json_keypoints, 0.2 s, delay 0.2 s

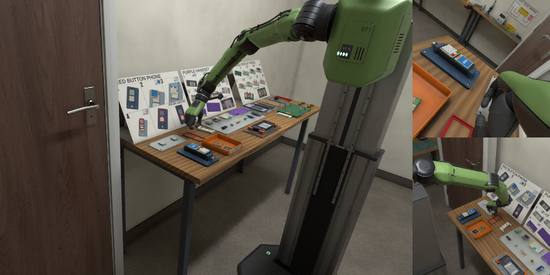R 124 -606 57, 0 1 -100, 99 16 0, 7, tips 17 31 106, 18 63 108, 6 44 74, -10 40 66. Base. Camera 1046 276 584, -69 -60 -40, -68 72 10
{"arm": {"points": [123.6, -607.3, 177.2, 110.7, -608.5, 57.2, 137.2, -604.1, 57.3], "thumb": [17.3, 31.2, 106.3], "index": [18.1, 62.6, 108.1], "middle": [6.2, 43.5, 74.4], "ring": [-9.9, 40.3, 66.2]}, "base": [0.0, 0.0, 0.000]}

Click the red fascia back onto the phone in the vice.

{"arm": {"points": [121.9, -609.1, 175.1, 108.8, -610.4, 55.1, 135.2, -606.1, 55.2], "thumb": [17.2, 30.6, 106.1], "index": [17.9, 62.2, 107.6], "middle": [5.8, 43.6, 74.6], "ring": [-9.9, 40.3, 66.7]}, "base": [-0.1, 0.0, 0.000]}
